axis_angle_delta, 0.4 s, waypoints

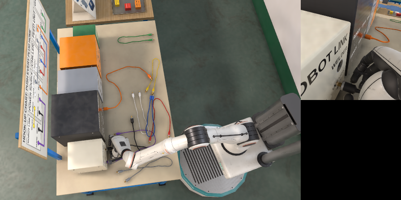R 787 -235 35, 45 -8 -89, -16 -99 1, 15, tips 24 41 155, 25 92 157, 9 62 105, -14 57 93, -31 56 84. Base. Camera 693 146 1683, -15 -35 -93, -94 33 3

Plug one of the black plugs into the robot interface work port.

rotation: -0.49 -0.52 -0.69 0.1; gripper: 0.7; thumb: 0.0 0.5 0.0; index: 0.0 -0.5 0.0; middle: 0.0 0.0 0.0; ring: 0.0 0.0 0.0; little: 0.1 -0.1 0.1
base: 0.0 0.1 0.0
